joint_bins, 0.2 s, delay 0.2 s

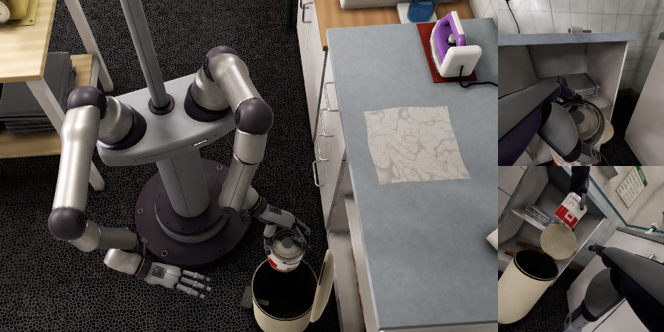R joints 20 80 112 -55 -56 -29, 500 -106 535, 29 37 -89, 54 70 46, 106, tips 17 -13 136, 33 159 105, 5 171 109, -22 162 104. L joints -11 61 109 65 -63 18, 557 217 717, 57 -7 -82, -24 -97 -9, 105, tips 17 2 137, 29 -120 135, 5 -118 137, -17 -114 133. Camera 1070 -31 2220, -48 14 -87, 34 94 -3

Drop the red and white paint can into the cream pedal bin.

128 128 128 128 128 128 255 128 128 128 128 128 128 128 128 128 128 128 128 136 152 113 116 125 136 217 128 128 128 128 128 128 128 128 128 128 128 128
